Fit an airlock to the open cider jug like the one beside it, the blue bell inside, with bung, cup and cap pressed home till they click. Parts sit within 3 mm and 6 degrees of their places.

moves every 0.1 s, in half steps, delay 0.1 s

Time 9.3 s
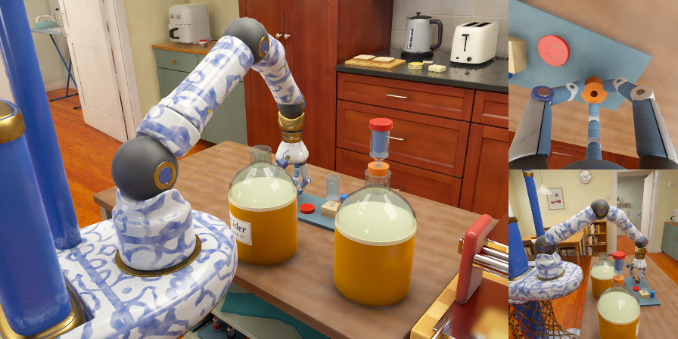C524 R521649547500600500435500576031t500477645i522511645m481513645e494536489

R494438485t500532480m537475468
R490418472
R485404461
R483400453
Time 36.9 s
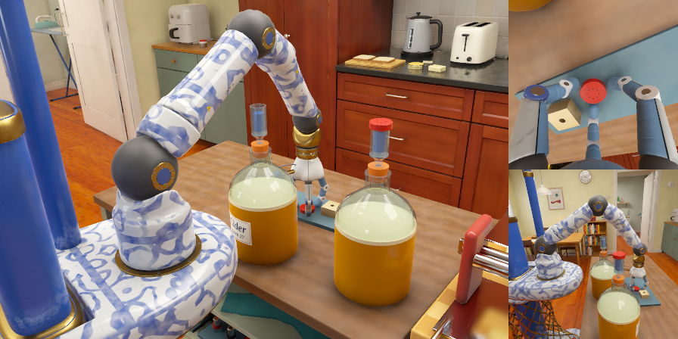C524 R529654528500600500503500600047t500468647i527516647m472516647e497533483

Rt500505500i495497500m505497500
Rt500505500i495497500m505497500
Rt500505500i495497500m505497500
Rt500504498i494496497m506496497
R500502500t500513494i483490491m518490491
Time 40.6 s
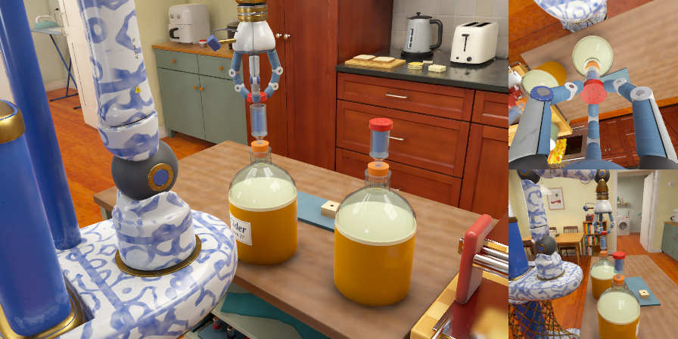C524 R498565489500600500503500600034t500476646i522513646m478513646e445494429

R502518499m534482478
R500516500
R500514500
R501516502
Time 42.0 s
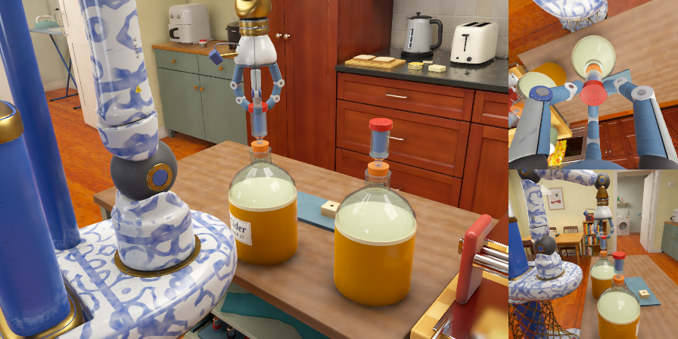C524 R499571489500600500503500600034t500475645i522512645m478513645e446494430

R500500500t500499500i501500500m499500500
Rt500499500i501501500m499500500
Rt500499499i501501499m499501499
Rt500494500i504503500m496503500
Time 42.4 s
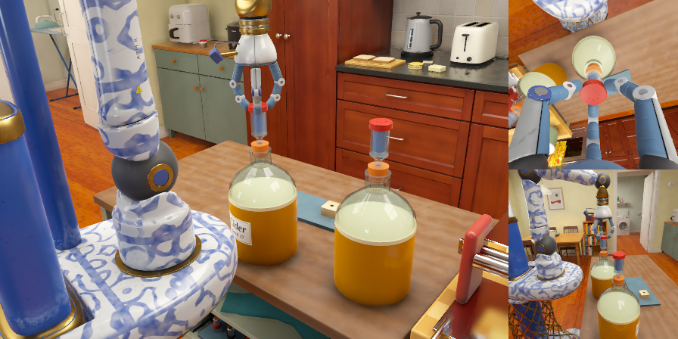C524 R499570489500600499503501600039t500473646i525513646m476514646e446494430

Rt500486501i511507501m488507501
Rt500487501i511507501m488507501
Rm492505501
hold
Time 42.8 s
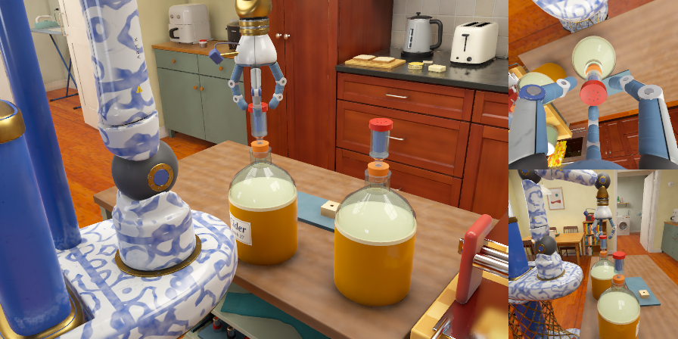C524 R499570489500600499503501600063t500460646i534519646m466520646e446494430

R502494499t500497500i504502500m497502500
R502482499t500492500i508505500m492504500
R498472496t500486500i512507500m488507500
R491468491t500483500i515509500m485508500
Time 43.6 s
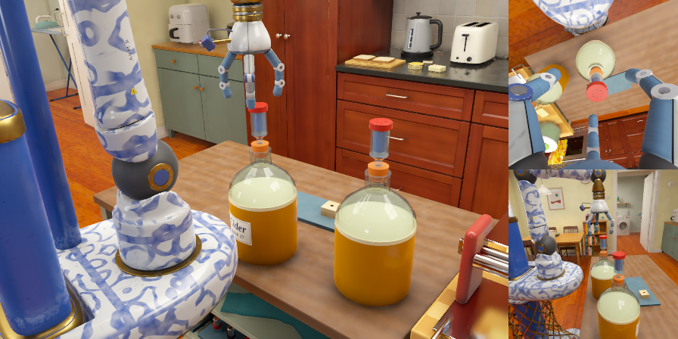C524 R493562482500600500503500600108t500438646i554531646m447531647e437495422

R433488427
R436496430
R445502439
R460506454
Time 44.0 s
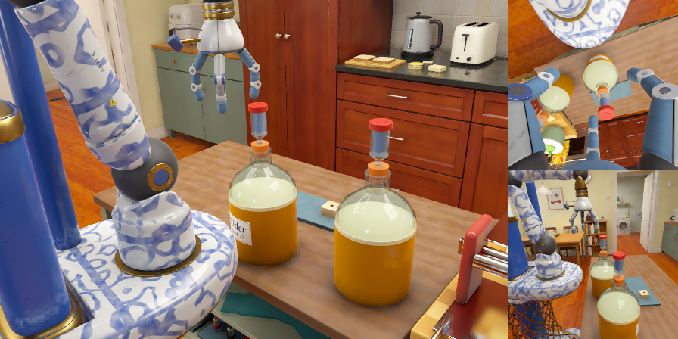C524 R480560468500600500503500600109t500437646i554531646m446531647e423502408

R477506473
R491504489
R497502497
hold
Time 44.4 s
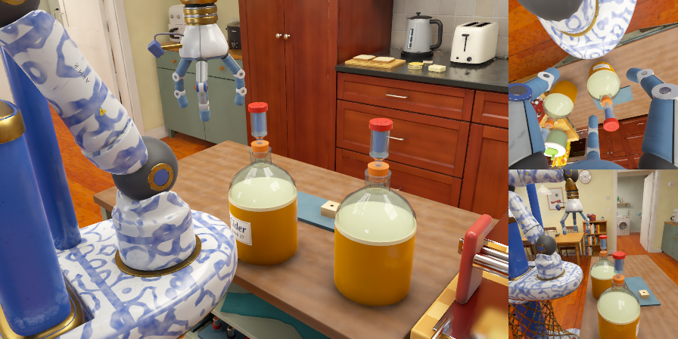C524 R475561463500600500503500600109t500437646i554531646m446531647e420504405

hold
hold
hold
hold
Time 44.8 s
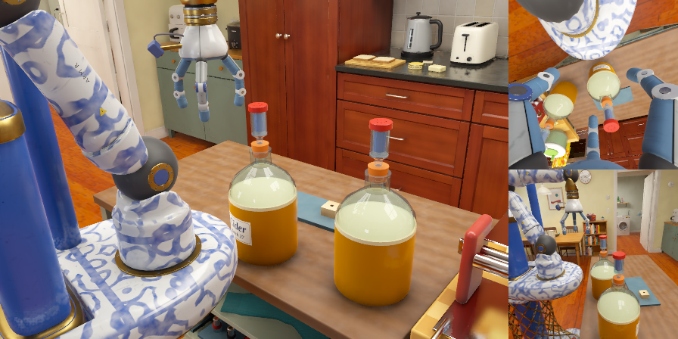C524 R475561463500600499503501600109t500437646i554531646m446531647e420504405

hold
hold
hold
hold
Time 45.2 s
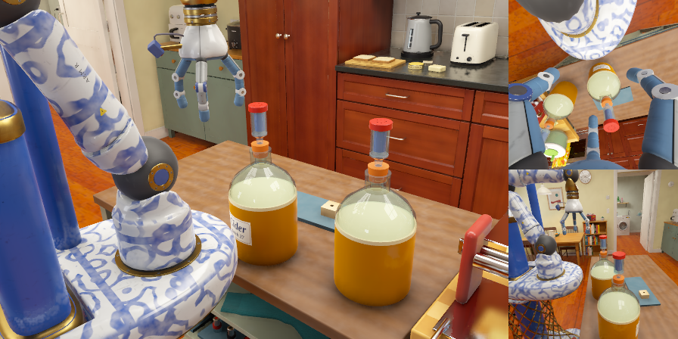C524 R475561463500600499503501600109t500437646i554531646m446531647e420504405

done
